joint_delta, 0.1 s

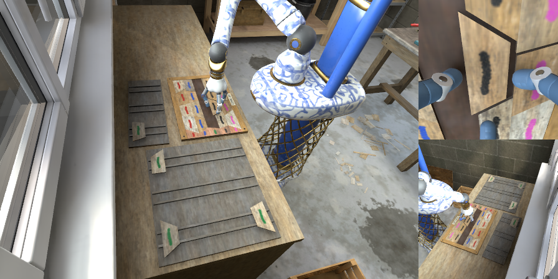R joints 55 58 58 131 -73 40 -92, 384 4 22, -4 14 -99, -84 53 11, 62, tips 0 -37 148, 31 17 145, -38 22 147. Torso joints 576. Base. Camera 703 814 781, -23 -61 -76, -96 25 10

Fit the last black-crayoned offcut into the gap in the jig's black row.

R500500500500500500500503t500499499i501501501m499500500 B500500500
